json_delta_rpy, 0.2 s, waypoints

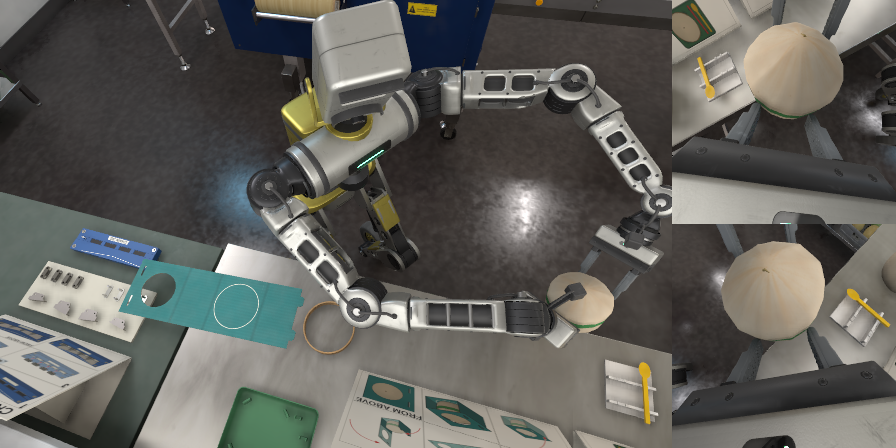R 596 117 877, 26 60 -76, 96 -4 29, 62. L 599 244 881, 22 -63 -75, -95 2 -30, 62. Base. Camera 509 -323 1711, -42 22 -88, 60 80 -8

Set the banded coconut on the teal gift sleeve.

{"right": {"position": {"x": -3.4, "y": 12.7, "z": 7.9}, "rotation": {"roll": 2.1, "pitch": -0.6, "yaw": 0.6}, "grip": 0.55}, "left": {"position": {"x": -4.1, "y": -14.2, "z": 2.5}, "rotation": {"roll": -1.2, "pitch": 0.1, "yaw": -2.0}, "grip": 0.55}, "base": {"forward": -7.3, "left": 0.0, "turn_left": 1.1}}
